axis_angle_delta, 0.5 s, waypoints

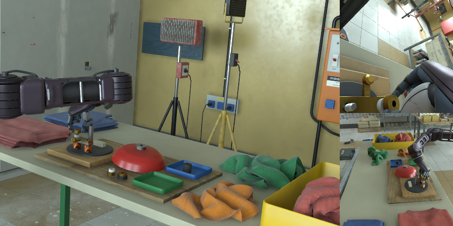R 500 2 106, 17 19 -97, -74 68 1, 10, tips 13 23 104, 13 55 105, 5 38 53, -8 35 47, -18 35 42. Base. Camera -644 -1061 505, 84 51 -20, 53 -84 7

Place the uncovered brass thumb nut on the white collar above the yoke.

position: 0.1 0.1 0.1; rotation: -0.02 -0.01 -1.00 24.2; gripper: 0.0; thumb: 0.2 1.5 -0.4; index: 0.2 -1.4 -0.4; middle: 0.0 0.0 0.0; ring: 0.0 0.0 0.0; little: 0.0 0.0 0.0
base: 0.0 0.0 0.0
